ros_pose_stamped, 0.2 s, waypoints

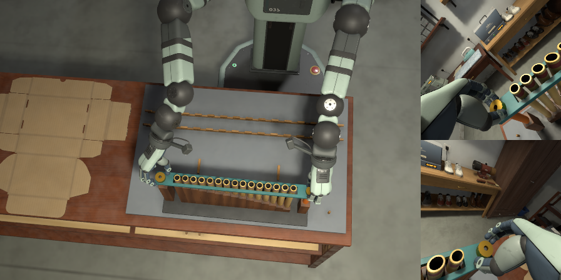R 696 -326 254, 29 23 -93, 61 -79 0, 35, tips 13 15 104, 20 62 105, 6 63 105, -8 34 54. L 699 96 255, 1 -5 -100, -99 -13 -1, 18, tips 19 -25 104, 21 -56 105, 5 -55 105, -8 -36 46. Base. Camera 1066 -74 1664, -33 -8 -94, -10 99 -5
right_pose: {position: {x: 0.6959, y: -0.3261, z: 0.2539}, orientation: {x: -0.930, y: -0.317, z: -0.178, w: 0.062}}
right_gripper: {position: 0.0346}
right_thumb: {thumb_x: 0.0126, thumb_y: 0.0154, thumb_z: 0.1040}
right_index: {index_x: 0.0201, index_y: 0.0623, index_z: 0.1053}
right_middle: {middle_x: 0.0058, middle_y: 0.0629, middle_z: 0.1048}
right_ring: {ring_x: -0.0083, ring_y: 0.0343, ring_z: 0.0536}
left_pose: {position: {x: 0.6986, y: 0.0962, z: 0.2548}, orientation: {x: 0.750, y: -0.660, z: 0.023, w: 0.016}}
left_gripper: {position: 0.0181}
left_thumb: {thumb_x: 0.0190, thumb_y: -0.0246, thumb_z: 0.1039}
left_index: {index_x: 0.0210, index_y: -0.0555, index_z: 0.1051}
left_middle: {middle_x: 0.0052, middle_y: -0.0550, middle_z: 0.1047}
left_ring: {ring_x: -0.0083, ring_y: -0.0364, ring_z: 0.0464}
base: {forward: 0.0000, left: 0.0000, turn_left: 0.000}

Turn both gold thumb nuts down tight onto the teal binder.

right_pose: {position: {x: 0.6979, y: -0.3255, z: 0.2528}, orientation: {x: -0.705, y: -0.709, z: -0.002, w: -0.005}}
right_gripper: {position: 0.0352}
right_middle: {middle_x: 0.0058, middle_y: 0.0637, middle_z: 0.1048}
right_ring: {ring_x: -0.0084, ring_y: 0.0337, ring_z: 0.0550}
left_pose: {position: {x: 0.6982, y: 0.0973, z: 0.2549}, orientation: {x: 0.749, y: -0.662, z: 0.023, w: 0.019}}
left_gripper: {position: 0.0025}
left_thumb: {thumb_x: 0.0060, thumb_y: -0.0474, thumb_z: 0.0940}
left_index: {index_x: 0.0194, index_y: -0.0453, index_z: 0.1021}
left_middle: {middle_x: 0.0054, middle_y: -0.0438, middle_z: 0.0997}
left_ring: {ring_x: -0.0083, ring_y: -0.0365, ring_z: 0.0463}
base: {forward: -0.0001, left: -0.0003, turn_left: 0.000}
